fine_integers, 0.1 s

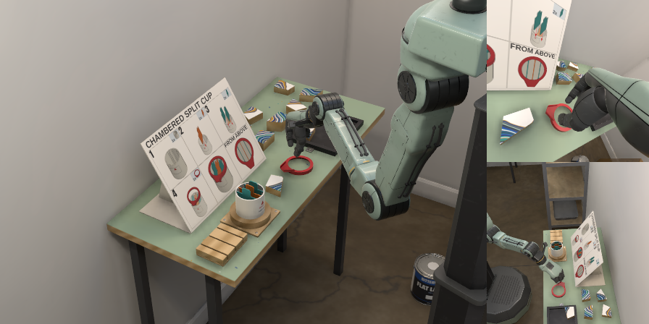R 631 -204 105, 9 5 -99, 90 -42 6, 16, tips 20 32 149, 20 81 150, 8 52 89, -13 48 80. Camera -569 1154 1390, 58 -55 -60, -70 -71 -2
63073,-20420,10517,26399,16825,1674,1559,1960,3165,14854,2012,8083,14974,784,5186,8897,-1342,4819,7971

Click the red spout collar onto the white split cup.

63781,-23349,9308,28469,13128,538,1617,1948,3070,14872,2032,8041,14941,744,5229,8903,-1344,4809,7908
